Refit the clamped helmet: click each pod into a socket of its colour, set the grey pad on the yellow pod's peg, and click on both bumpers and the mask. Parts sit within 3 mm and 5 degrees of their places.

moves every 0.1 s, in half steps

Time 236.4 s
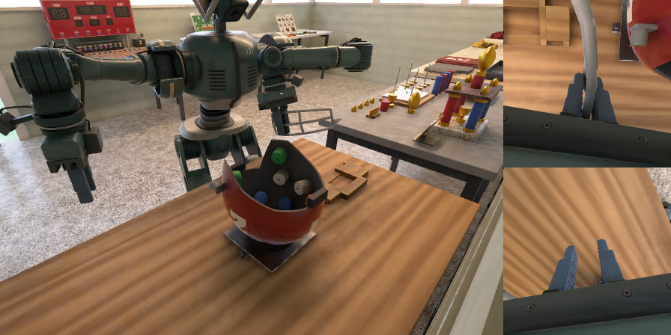C530 R425575358500600500468500595028e387531422 L521585450522593471412506453012e581536487

L385464501500574486500
L385474498503576486500
L384490493507576487500
L387506488514576488500
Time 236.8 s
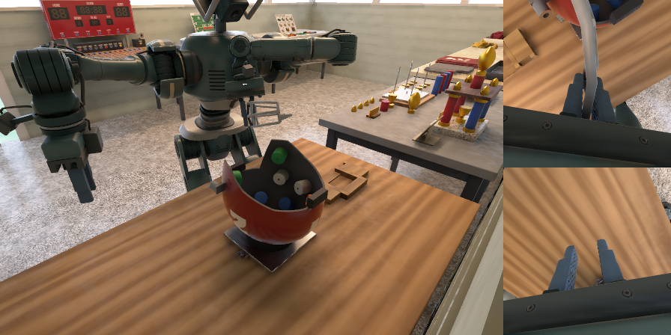C530 R425575358500600500468500595028e387531422 L496580449512592463402517509012e564530475

L396522478520574491500
L405536466525570494500
L430548449534560497500
L459552436538546498500
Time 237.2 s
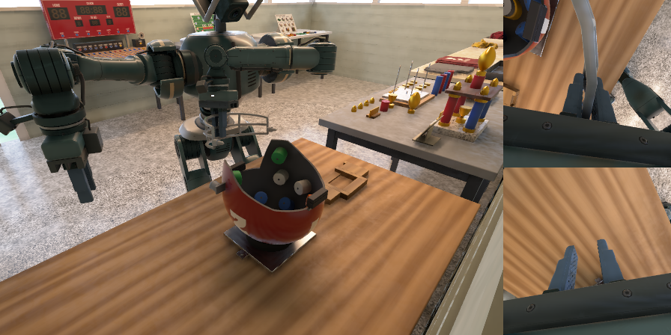C530 R425575358500600500468500595028e387531422 L475587442502598480422514561012e548536467

L491540441535528501500
L511524457527512501500
L514512477513504501500
hold
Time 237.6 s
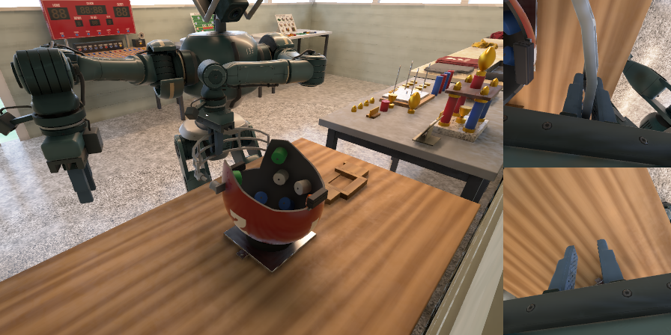C530 R425575357500600500468500595028e387531422 L475594433500600501432499573012e542542465

hold
L501498499
L503498497501498499500
L507494490501494499500
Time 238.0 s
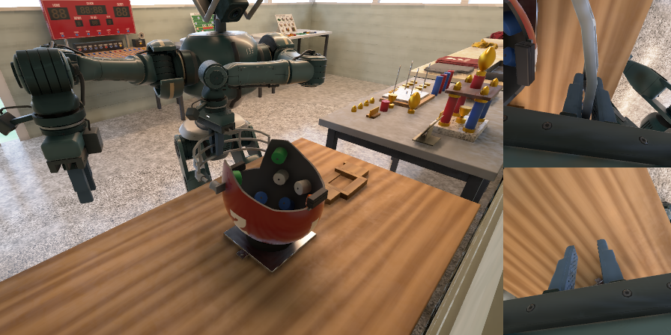C530 R425575358500600500468500595028e387531422 L475594433500600501432499573012e543542465

L510492484504492499500
L510494484
L510498487
L508498491499500499500
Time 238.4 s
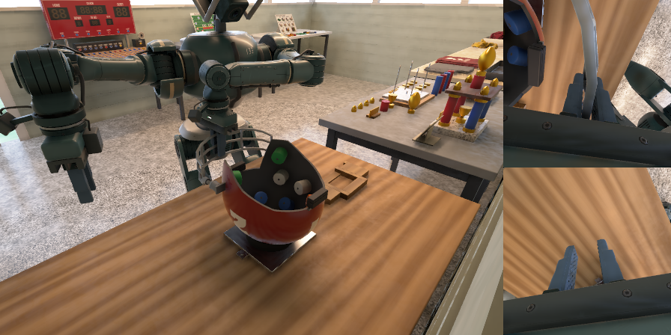C530 R425575358500600500468500595028e387531422 L477593430500600503429498571012e542542465

L507498493
L506498494
L507498496
hold
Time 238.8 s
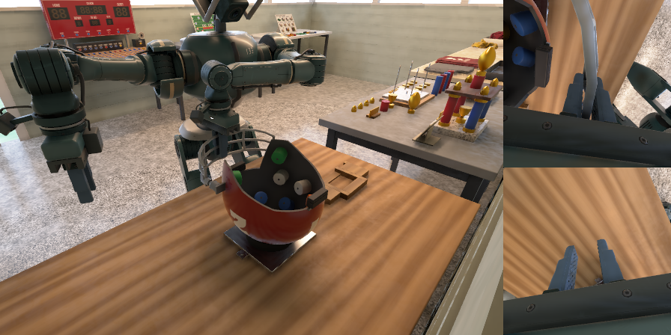C530 R425575358500600500468500595028e387531422 L478593428500600503429498570012e543542465

hold
hold
L504500496
L507500490
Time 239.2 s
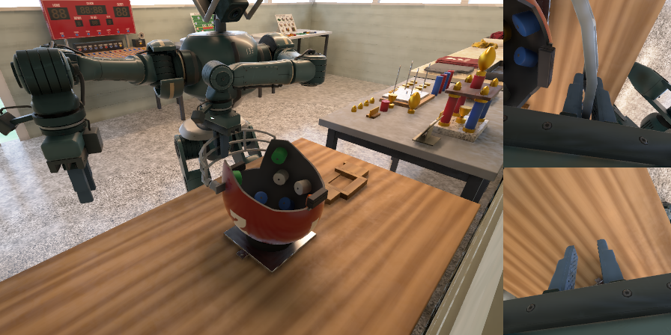C530 R425575358500600500468500595028e387531422 L479593428500600503429498571012e543542465

L510498487
L511498488
L513498487
L514498483
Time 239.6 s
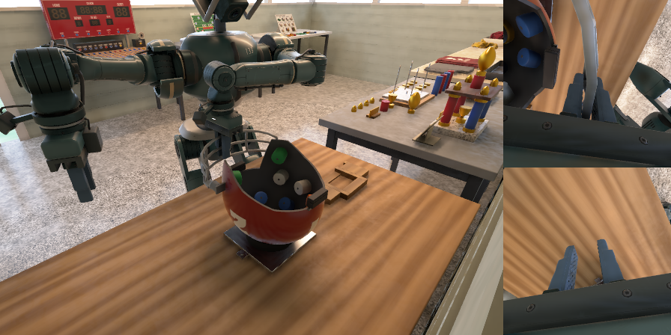C530 R425575358500600500468500595028e387531422 L480593427500600504430498571012e543542465

L518498478
L521500476
L522500474
hold
hold
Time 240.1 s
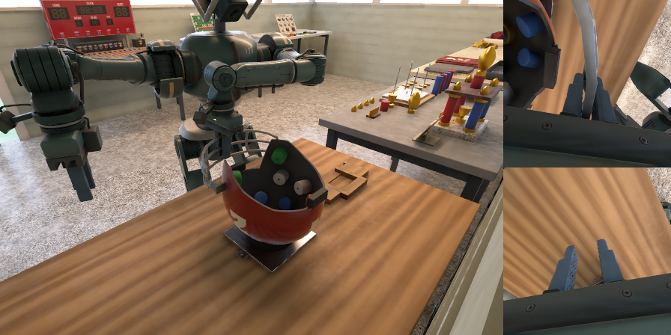C530 R425574358500600500468500595028e387531422 L480593427500600504430497571012e543542465

L517500480
L511500486
L504498493
L499498499
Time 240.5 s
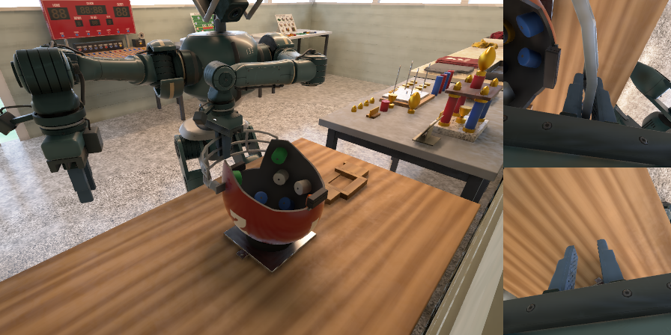C530 R425575358500600500468500595028e388531422 L480593427500600504430498571012e543542465

L497498500
hold
hold
L497500500497498500520
hold
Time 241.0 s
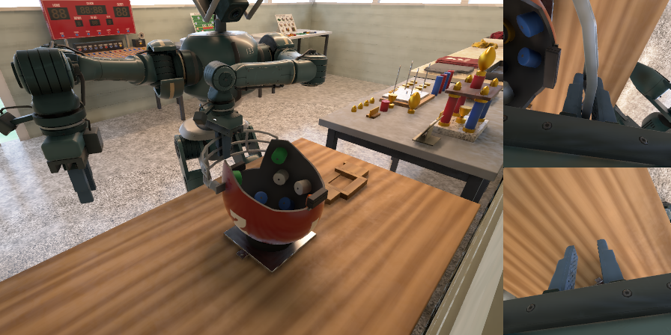C530 R425575357500600500468500595028e388531422 L480593427500600503429498570016e543542465

hold
L500500500500500500500
hold
hold
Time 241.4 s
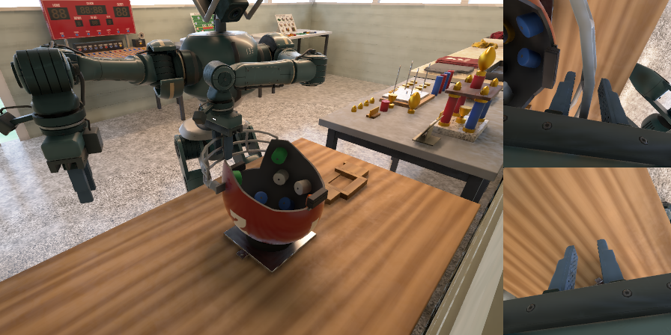C530 R425575358500600500468500595028e387531422 L480593427500600503429498570032e543542465

hold
hold
L500478500500500500538
L500454500
L500432497
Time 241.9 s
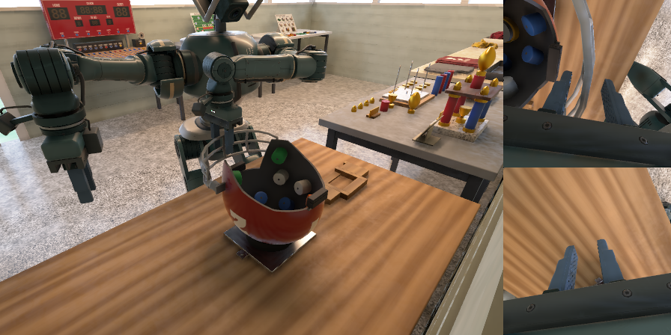C530 R425575358500600500468500595028e387531422 L480586427500600503429498570045e543539466

L501422501
L514426514e513446513
L530436532e539448521
L555454556e568468527
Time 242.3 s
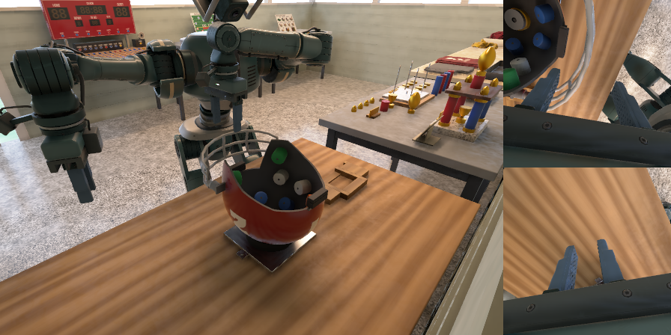C530 R425575358500600500468500595028e387531422 L485571432500600502429498570070e546529468

L572468575
L581476583e596480548
L581476586503502500500e594468561
L576478585e586474564
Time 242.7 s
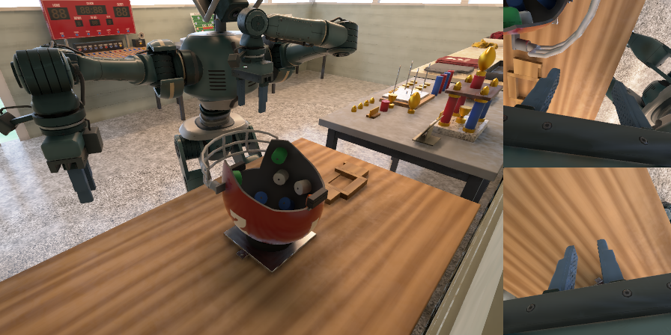C530 R425575358500600500468500595028e387531422 L502565450500600503429498571070e566523479

L572482581501500499500
L556488563
L537490542
L520496519
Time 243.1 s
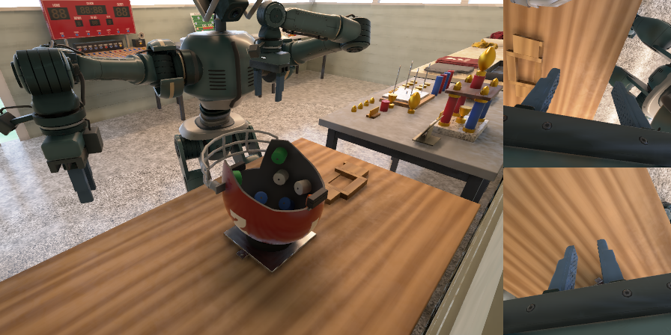C530 R425575358500600500468500595028e387531422 L513562462501600502429499571070e579522490

hold
L500500500
hold
hold
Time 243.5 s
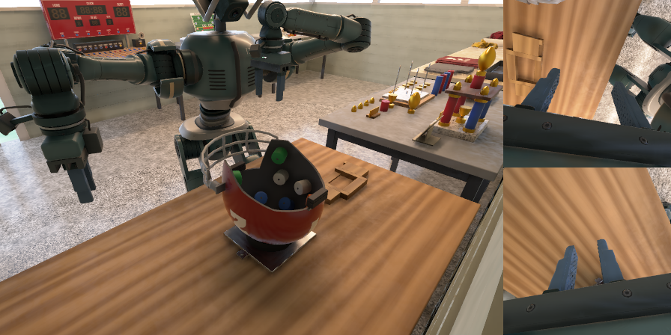C530 R425575358500600500468500595028e387531422 L513562462501600503429498571070e580522490

hold
hold
hold
hold
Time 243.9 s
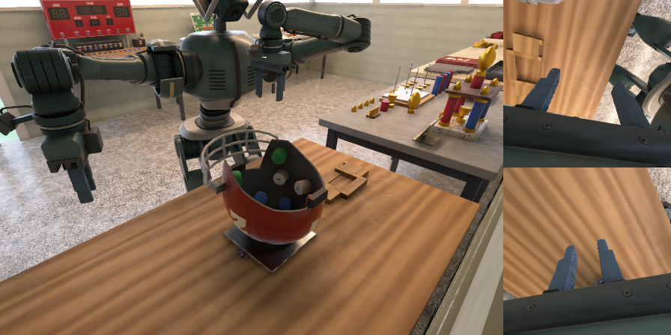C530 R425575358500600500468500595028e387531422 L513562462501600503429498571070e580522490

hold
hold
hold
hold
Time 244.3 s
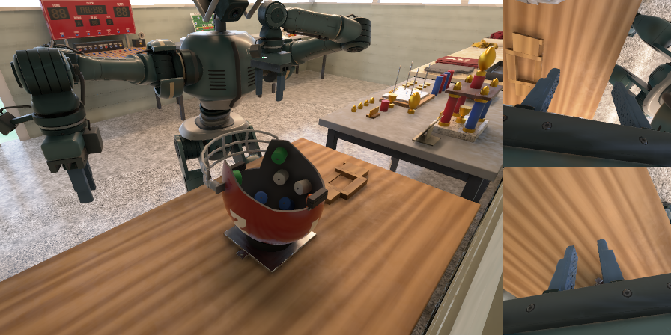C530 R425575358500600500468500595028e387531422 L513562462501600503429498571070e580522490

done
